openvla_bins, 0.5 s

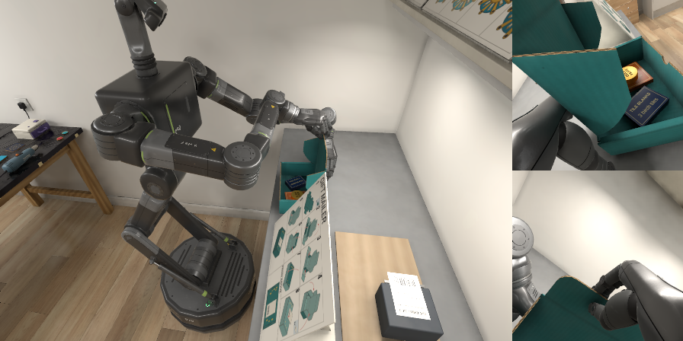R 237 -124 955, 48 70 53, 88 -32 -36, 0, tips 15 40 123, 23 52 125, 7 52 125, -10 40 61, -21 40 56. L 258 -6 1137, -19 79 58, -10 -60 79, 96, tips 15 12 123, 21 -106 124, 4 -106 125, -13 -107 122, -27 -101 104. Base. Camera 1606, -4 -77 -64

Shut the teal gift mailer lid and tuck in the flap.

114 131 132 123 171 77 0 128 128 128 128 127 128 128 128 128 128 128 126 127 128 126 128 128 128 128 128 128 255 128 128 128 128 128 128 128 128 128 128 128 128 128 128 128 128 128 128
